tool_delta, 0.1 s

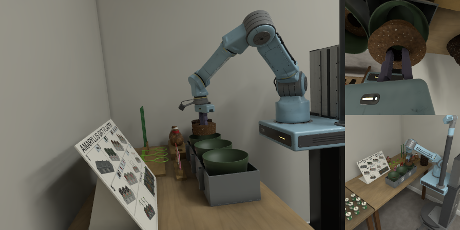R 122 181 1047, 1 100 0, -42 1 91, 20. Base. Camera 369, -1 12 99, 100 9 0

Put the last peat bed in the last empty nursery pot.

R499501504500500500503 B500500500
